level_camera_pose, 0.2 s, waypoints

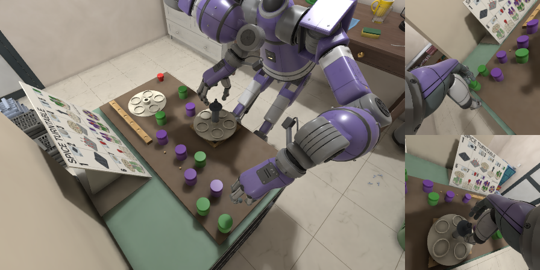R 30 486 540, 0 100 0, -98 0 -18, 48, tips 13 15 124, 25 76 125, 7 78 126, -11 43 56. L 109 510 211, 0 100 1, 95 -1 32, 51, tips 15 -14 124, 24 -80 125, 6 -80 125, -10 -40 66. Base. Camera 652, -2 79 62, 100 3 0
R507621385500600500402500482048t500500500i500500500m500500500r500500500 L527628303500600501595499532051t500500500i500500500m500500500r500500500 B500500500

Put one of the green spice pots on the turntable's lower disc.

R500614390500600500404501472051t502499500i499503500m500501500r501497507 L519634296500600500595500531051
